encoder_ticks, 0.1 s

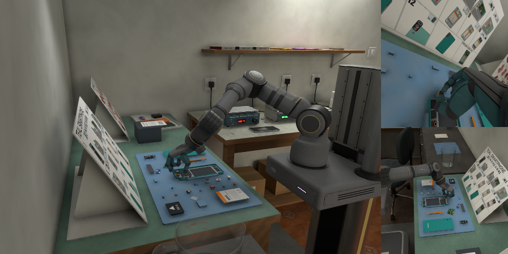R joints 55 62 76 104 -105 68 93, 560 -56 26, 1 -1 -100, 80 -61 1, 2, tips 15 27 91, 16 47 92, 5 37 54. Torso joints 523. Base. Camera 804 749 452, -32 -90 -30, -94 33 1
2677,2758,2912,3231,850,2823,3104,2,15,27,91,16,47,92,5,37,54,523,0,0,2048

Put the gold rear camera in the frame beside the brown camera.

2791,2768,2948,3317,842,2679,2909,0,16,32,89,16,43,90,5,37,54,523,0,0,2048
